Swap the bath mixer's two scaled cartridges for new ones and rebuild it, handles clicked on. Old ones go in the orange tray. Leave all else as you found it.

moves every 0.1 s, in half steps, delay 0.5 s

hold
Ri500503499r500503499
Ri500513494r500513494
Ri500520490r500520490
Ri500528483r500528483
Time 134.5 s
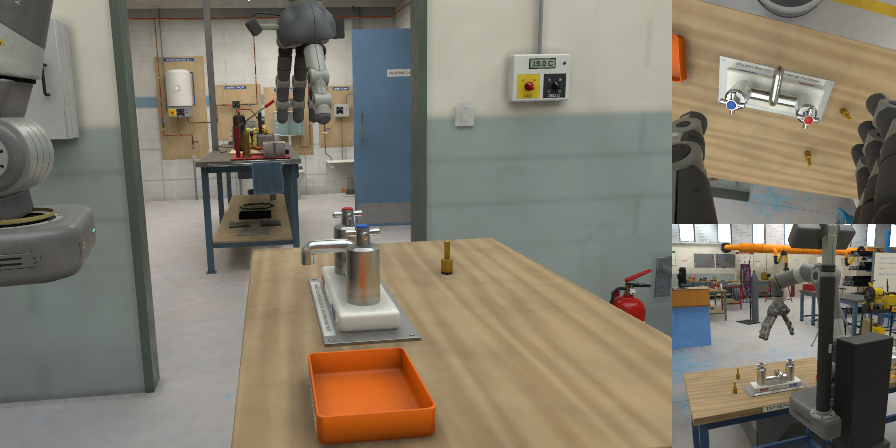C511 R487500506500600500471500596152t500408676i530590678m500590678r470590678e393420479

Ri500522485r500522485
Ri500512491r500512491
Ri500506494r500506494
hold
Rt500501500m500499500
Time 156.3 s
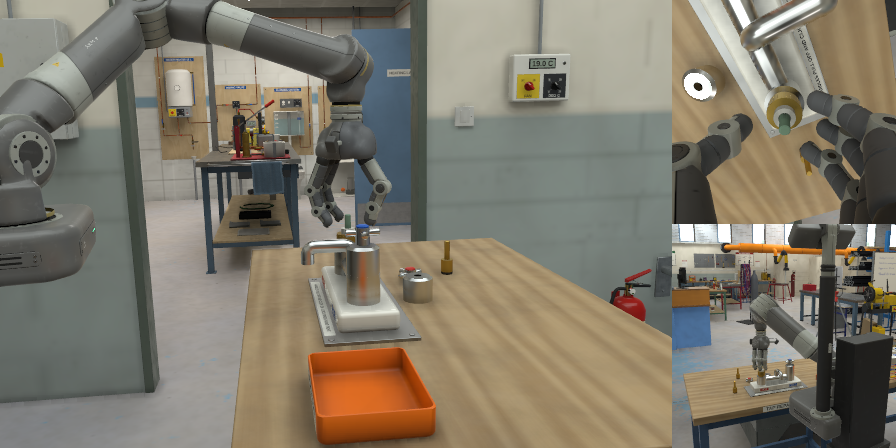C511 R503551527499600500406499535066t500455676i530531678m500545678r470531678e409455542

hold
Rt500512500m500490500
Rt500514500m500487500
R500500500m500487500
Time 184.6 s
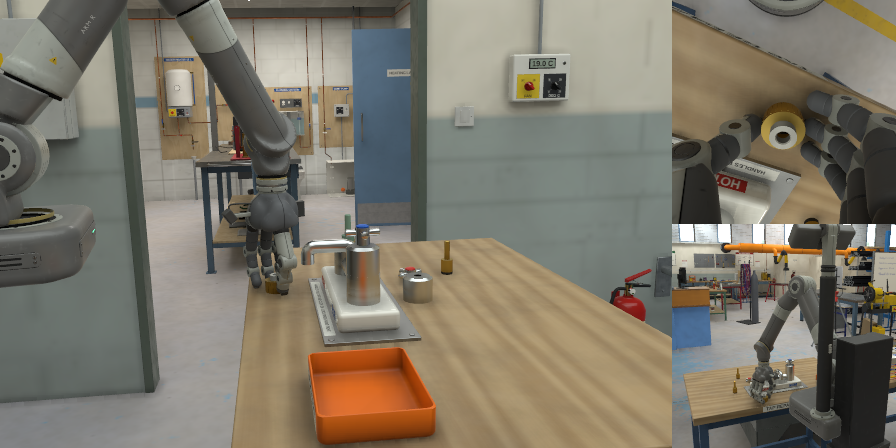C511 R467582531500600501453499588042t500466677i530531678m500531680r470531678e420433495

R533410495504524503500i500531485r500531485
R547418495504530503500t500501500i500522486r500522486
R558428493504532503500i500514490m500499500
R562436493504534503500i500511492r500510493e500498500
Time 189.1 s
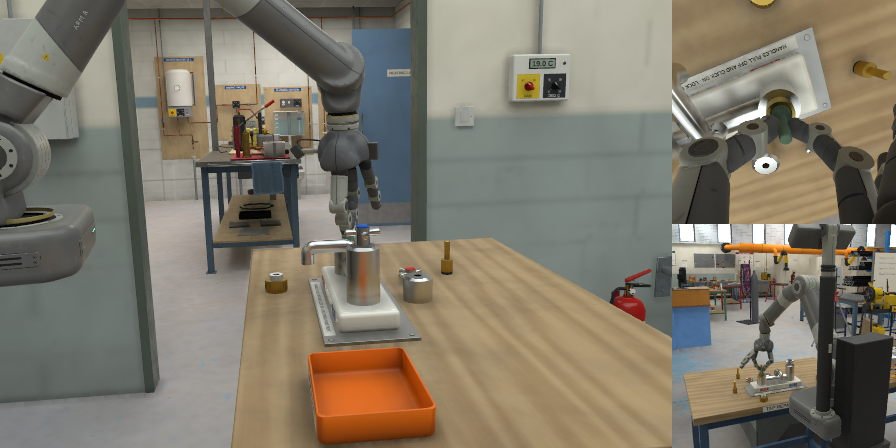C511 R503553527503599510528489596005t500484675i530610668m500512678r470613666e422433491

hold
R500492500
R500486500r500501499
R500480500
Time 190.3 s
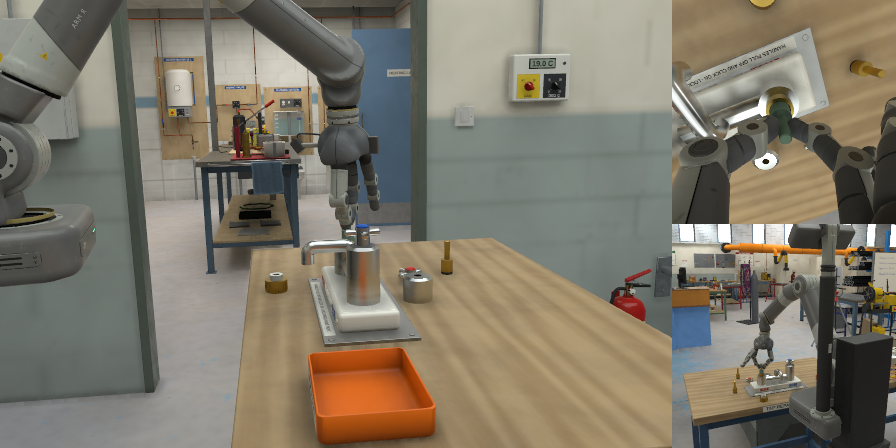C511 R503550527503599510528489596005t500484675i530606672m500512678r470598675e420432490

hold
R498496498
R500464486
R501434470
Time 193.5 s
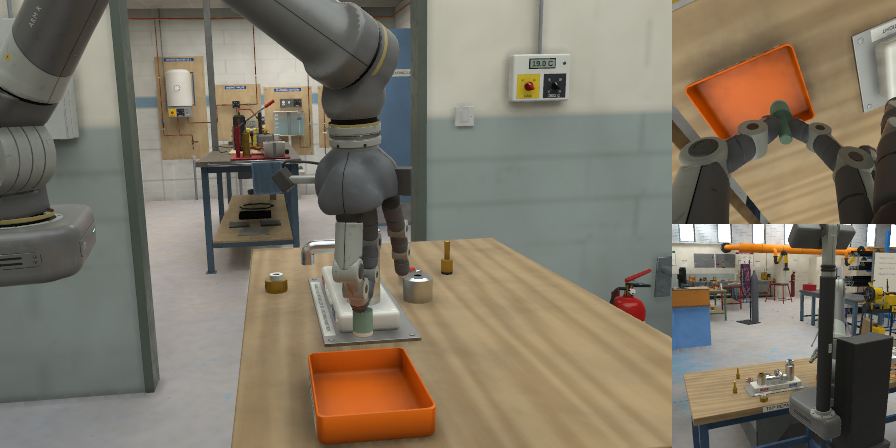C511 R507554422503599511530489595005t500484675i530606672m500512678r470594676e427438453

R500530500
R500560500e527522496
R502566500
R502554500500500500500
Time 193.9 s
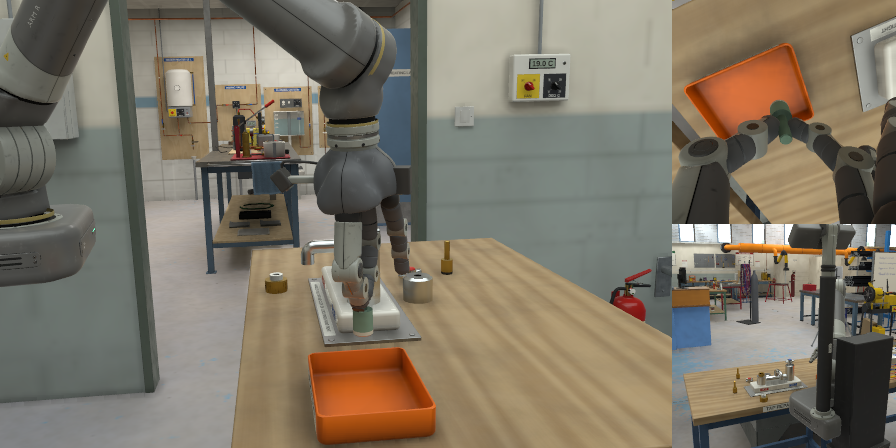C511 R507554423504599511529488595005t500484675i530606672m500512678r470594676e426437453

R498540502
R498528500
R500520500500500500500
R500514500
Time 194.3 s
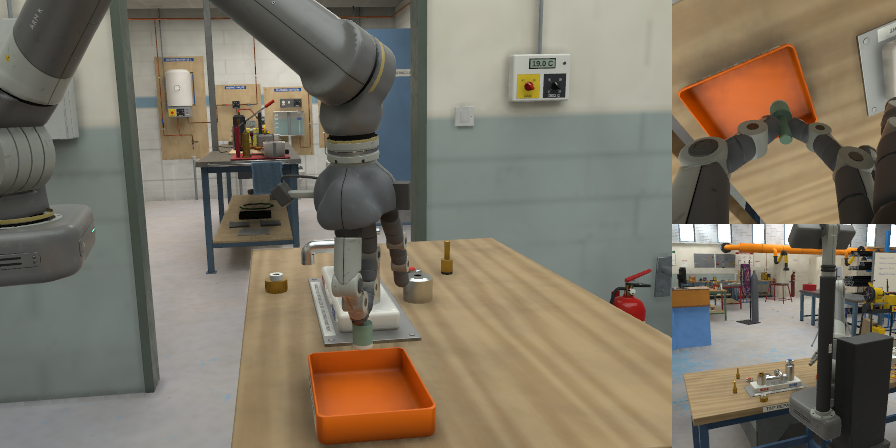C511 R506561423504599511529488595005t500484675i530606672m500512678r470594676e429440453

R500508500
hold
hold
Rt500515493i500501499m500474487
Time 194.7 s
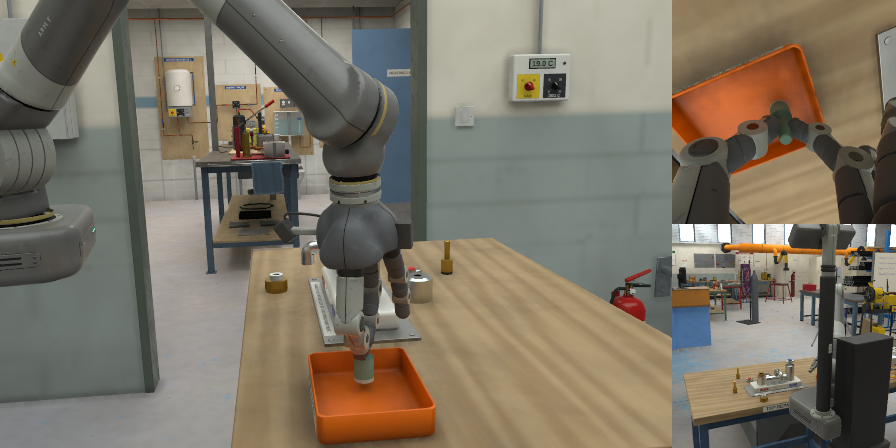C511 R507571423504599511529488595005t500484675i530606672m500512678r470594676e433444451

Rt500499500i500501500m500499500
Rt500498500m500501500
Rt500498500i500501499m500502500
Rt500497500m500503500
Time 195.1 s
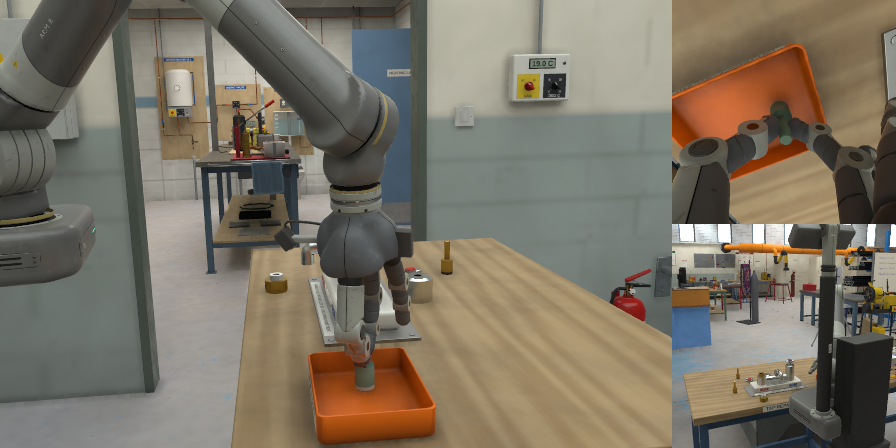C511 R507572423504599511529488595005t500485675i530606672m500512678r470594676e434444451

Rt500492500i500505497m500509500r500509496
Rt500490500i500512492m500511500r500516492
R500494500t500494500i500512491m500508500r500521488
R500464500i500511491m500503500r500519488
R500430502i500509492r500514490
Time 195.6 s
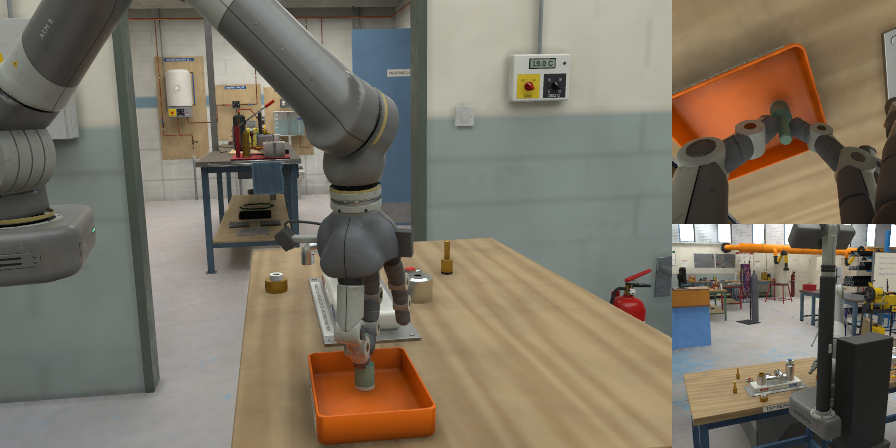C511 R507572423504599511529488595010t500482675i530606672m500515678r470594676e434444451

R499408508500498500500i500509492r500509493
R499404518500496500500i500509492r500504496
R498408536500494502500
R499416557500494502500i500505496r500502498
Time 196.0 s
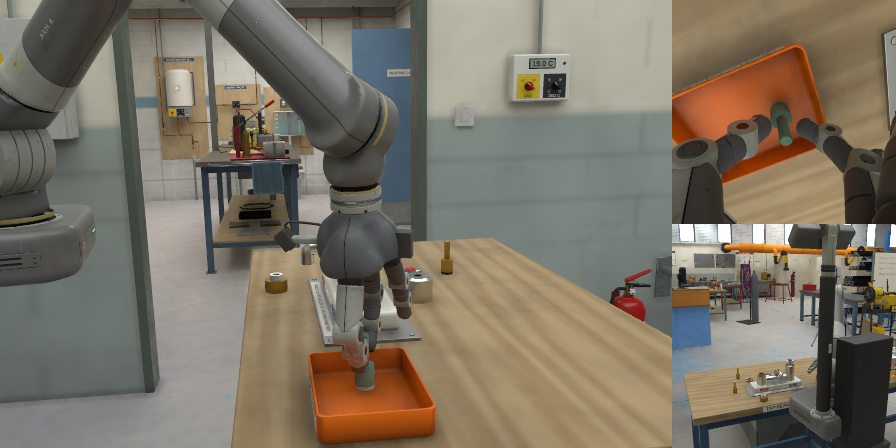C511 R507572423504599511529488595027t500474675i530614666m500524678r470609669e434444451

R499430573500494500500i500504496r500503497
R497446585500492502500i500502498r500503497
R498460593502492502500r500505496
R499472599502494500500r500503497
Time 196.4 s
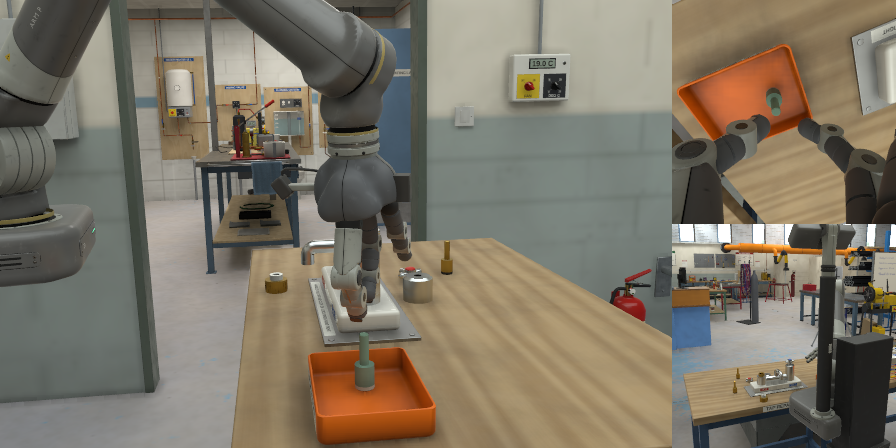C511 R507554425504599511528488595028t500474675i530620662m500525678r470623659e426437455

R497480599500494500500
R497486601500492502500r500505496
R499492601500492502500r500505496
R499500601500494500500
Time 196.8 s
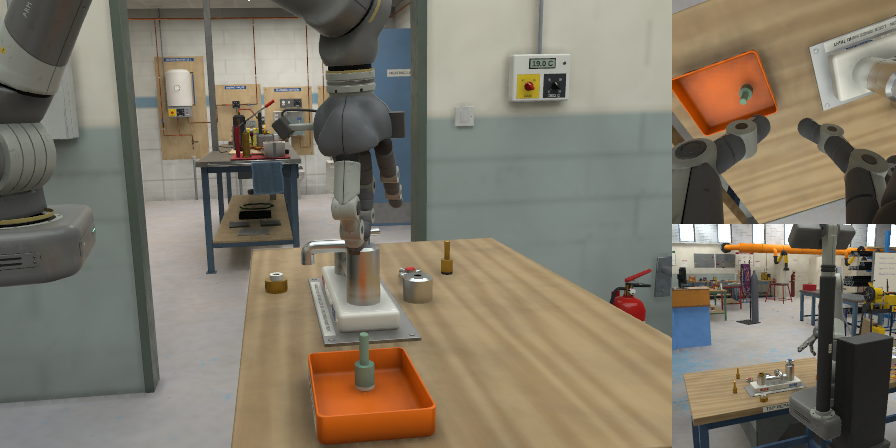C511 R506538440503599511523489597028t500474675i530624657m500525678r470620661e418430462

R496504603502494500500
R496506603502492500500
R499510601500492500500
R499512601500494500500
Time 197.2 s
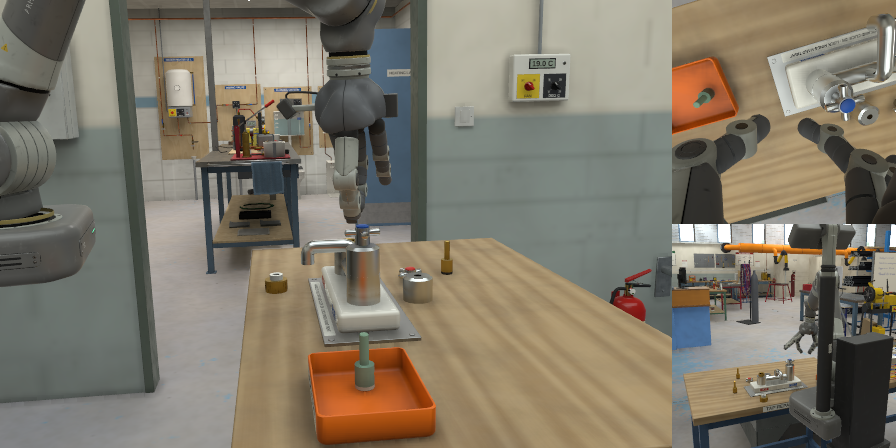C511 R505533462502599511518489598028t500474675i530625657m500525678r470620661e414427469

R497514601500494500500
R497518599500494500500
R497520599502494498500
R497522599502492498500
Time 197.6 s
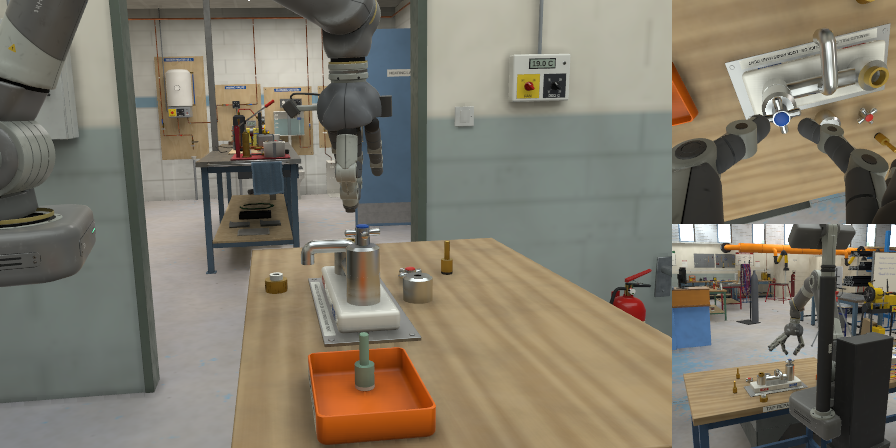C511 R505533485501599511513489599028t500474675i530625657m500525678r470625657e413426475

R497526599500492500500
R499528599500494500500e522520544
R497530597502494500500
R497530597502494498500
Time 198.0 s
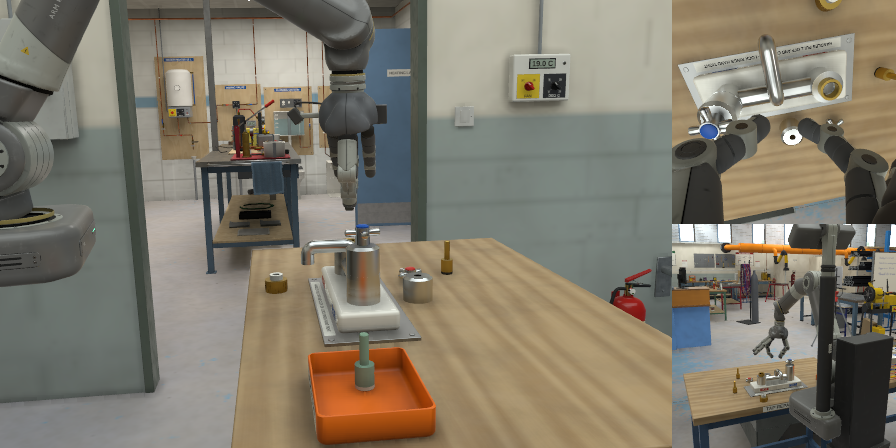C511 R504537508500599510508490599028t500474675i530625657m500525678r470625657e416428482

R498534593500492498500
R496540592500492500500
R498544593500492498500
R499546585502492498500
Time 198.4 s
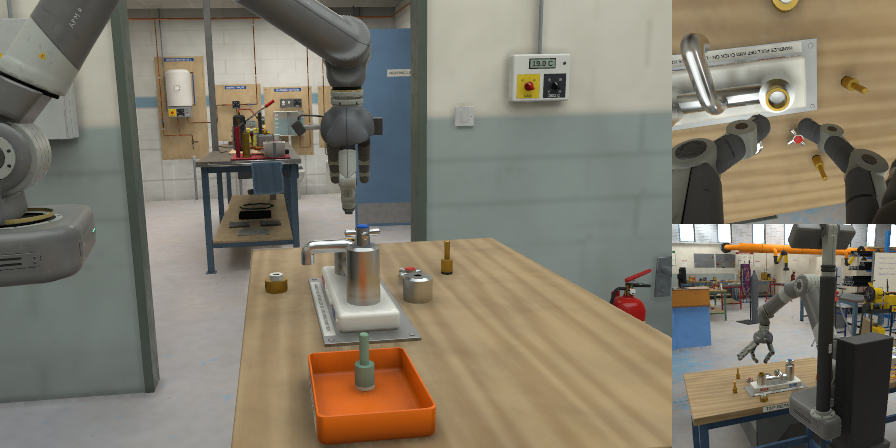C511 R504543530500599511503489599028t500474675i530625657m500525678r470625657e421432490

R498548564502492498500
R498544542500494498500
R499526520
hold
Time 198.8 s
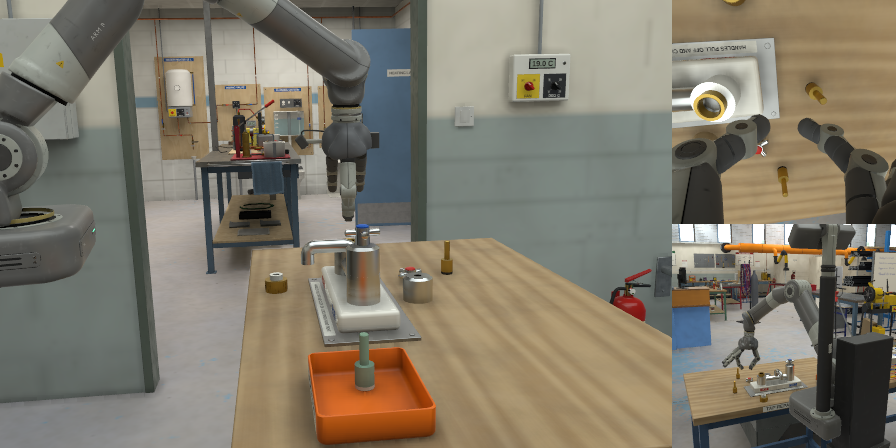C511 R503550552499599510497490599028t500474675i530625657m500525678r470625657e427439500

R500498498502500500500
R500498498
R500504498
R499528496
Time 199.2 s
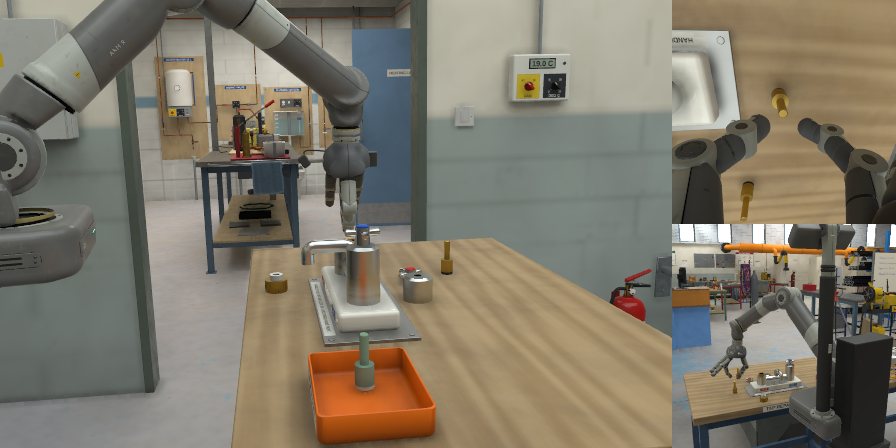C511 R503561567499599510492490599028t500474675i530625657m500525678r470625657e432447509

R499550494
R501550496
R500536498
R498518498
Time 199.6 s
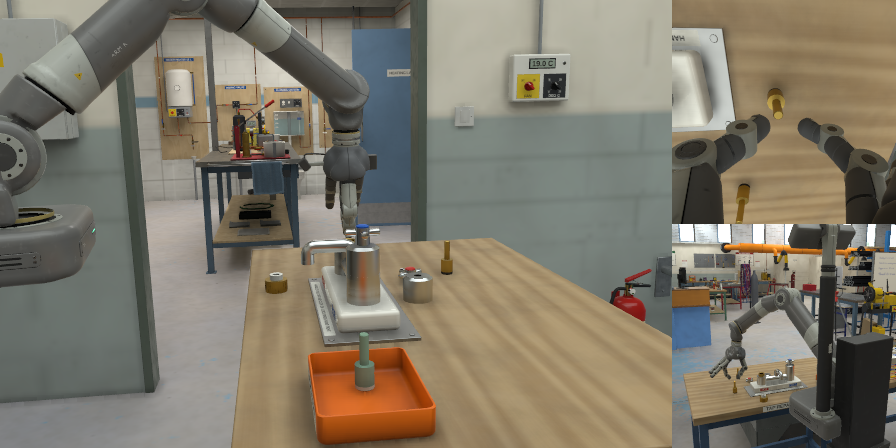C511 R503562567499599511491489599028t500474675i530625657m500525678r470625657e432447509

hold
R500500500
hold
Rt500503500m500496500
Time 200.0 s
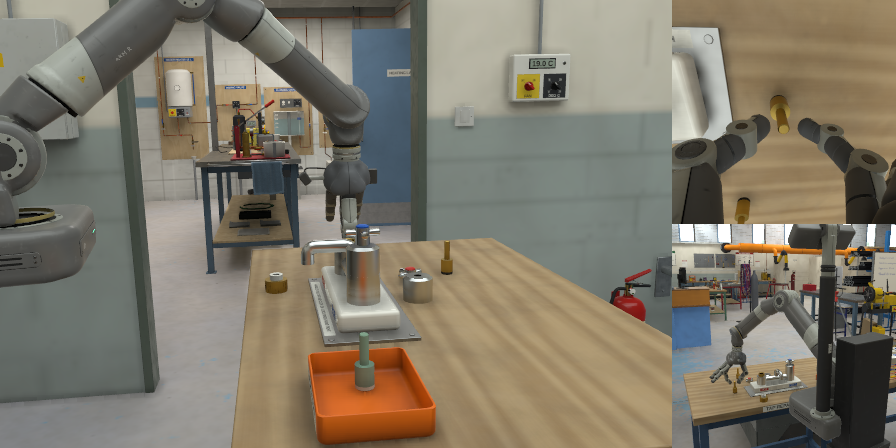C511 R503570566499599511491489599028t500474675i530625657m500525678r470625657e435450510

Rt500504500m500495500
Rm500495500
Rt500504501m500495500
Rt500504501m500495500
Rt500504500m500495500
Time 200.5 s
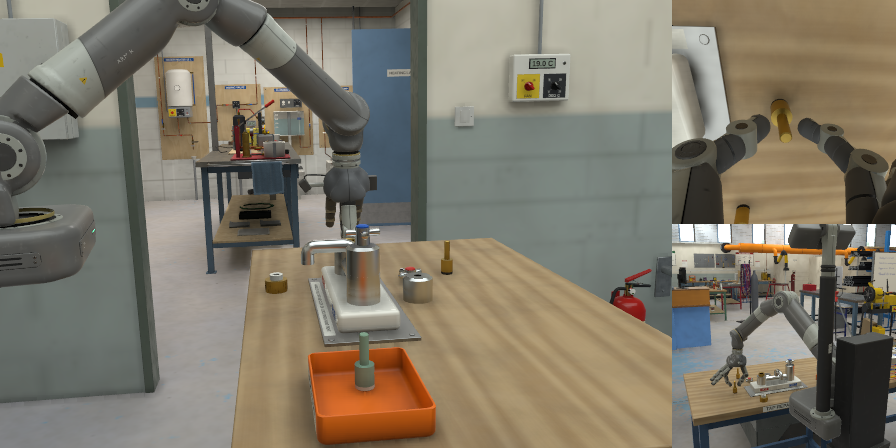C511 R503573566499599511491489599028t500474675i530625657m500525678r470625657e436451510

Rt500505500m500495500
Rt500506500m500495500
Rm500494500
Rt500505498i500499501m500491496r500499501
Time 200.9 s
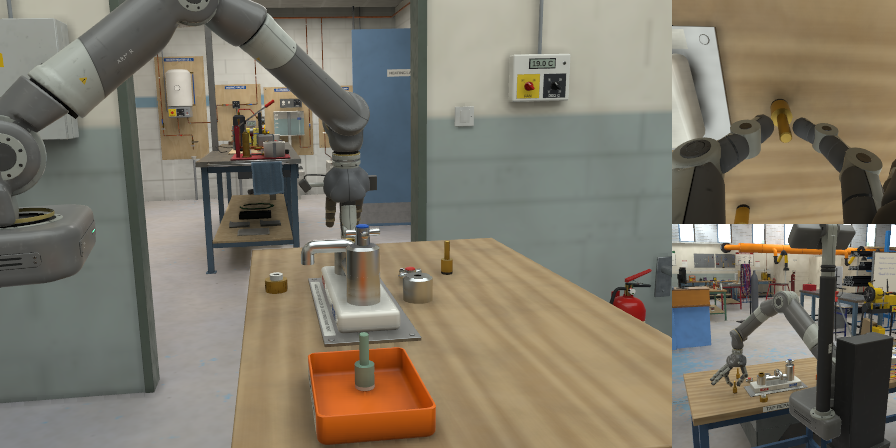C511 R503573566499599511491489599018t500478676i530625657m500519678r470625657e436451510

Rt500517492i500494505m500473486r500496503
Rt500528485i500493506m500458473r500493506
Rt500531482i500493506m500455469r500493506
Rt500531483i500492506m500454470r500492506
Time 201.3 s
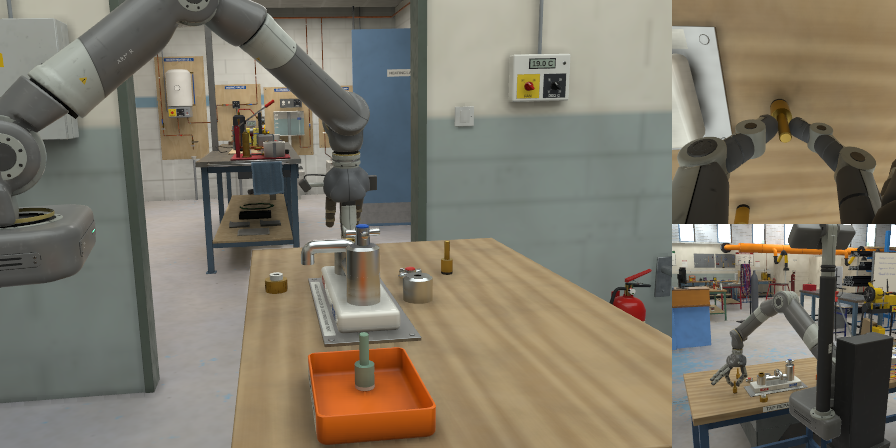C511 R503573566499599511491489599009t500482676i530625657m500514679r470625657e436451510

Ri500492506r500492506
Ri500492506r500492506
R500496500i500492505r500492505
R500478498500498500500i500492505r500492505
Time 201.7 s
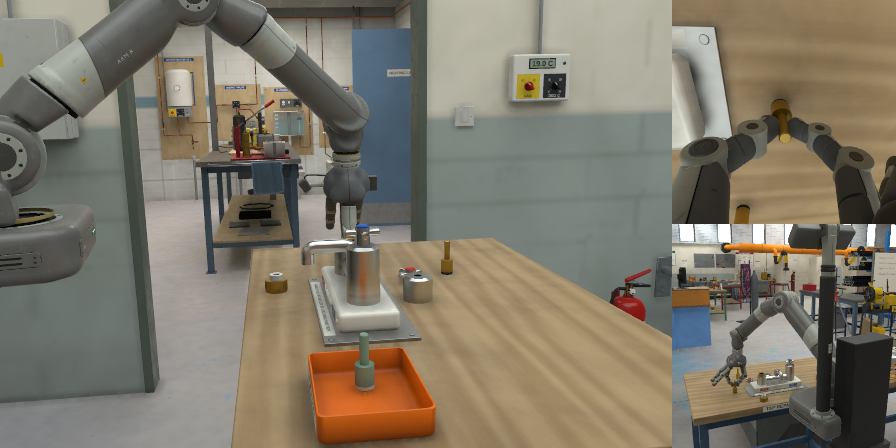C511 R503573566499599511491489599005t500484675i530619661m500512678r470620661e436451510

R501458494500496500500
R499436478500494500500i500493504r500494503
R500424458500490500500
R501422439500488500500r500495503
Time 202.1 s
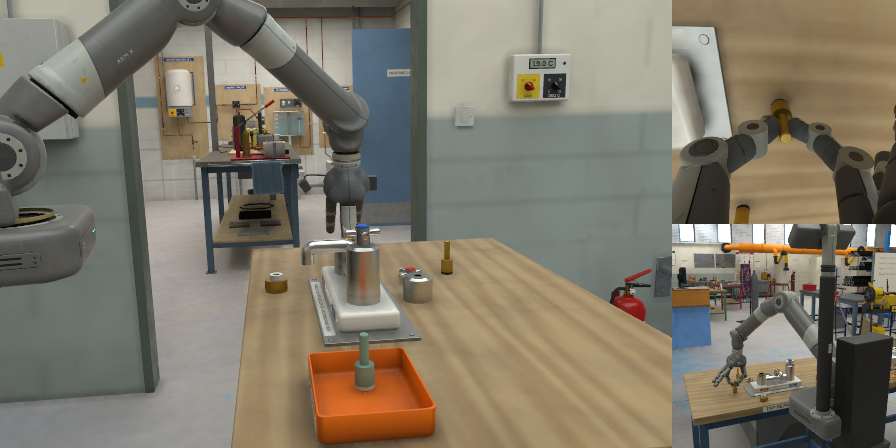C511 R503573566499599511491489599005t500485675i530611668m500512678r470611668e436451510

R501428427500488502500i500497501r500495502
R502438421500486502500
R503444415500486500500i500498501
R501452411500486502500i500497501r500497501
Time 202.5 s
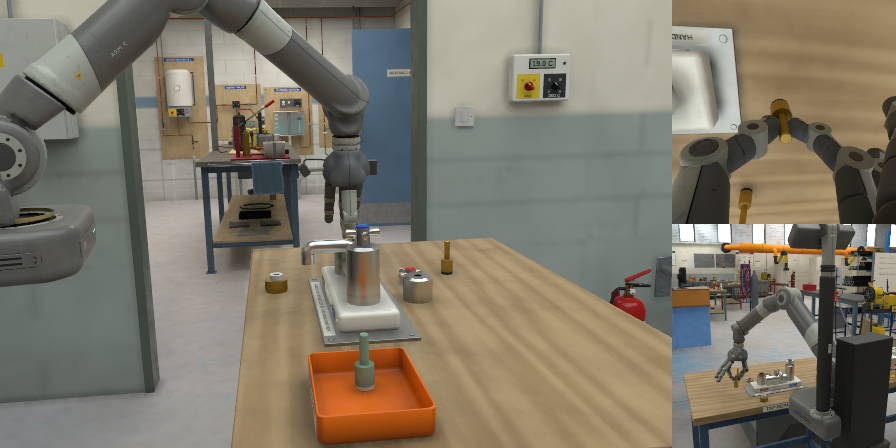C511 R503562563499599511487489599005t500485675i530602673m500512678r470603673e433447507

R501462413500484502500
R501484427498484502500
R502502446498488502500
R500508472500494500500
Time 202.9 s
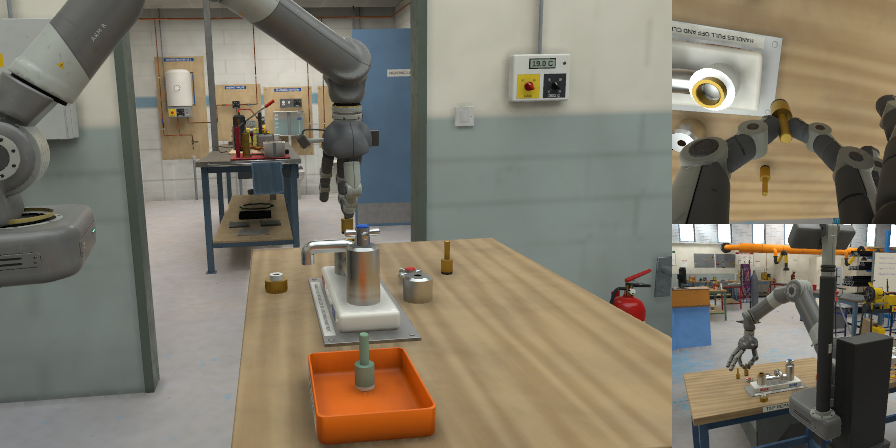C511 R503547547498599511477489597005t500485675i530598675m500512678r470597675e427438496

R501504492500498500500
hold
hold
hold
